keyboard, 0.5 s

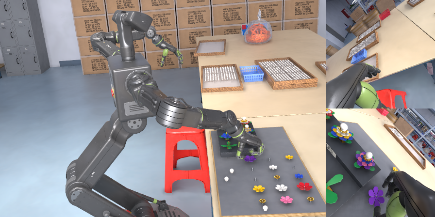R 290 786 1428, 0 100 0, 97 0 23, 30, tips 16 16 108, 16 78 108, 6 43 74, -10 40 66, -21 39 60. L 0 560 2229, 0 100 0, -98 0 -21, 96, tips 15 12 123, 21 -106 124, 4 -106 125, -13 -107 122, -28 -104 102. Base. Camera 815, -3 35 94, 100 9 0

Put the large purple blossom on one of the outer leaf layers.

R> f15 w3
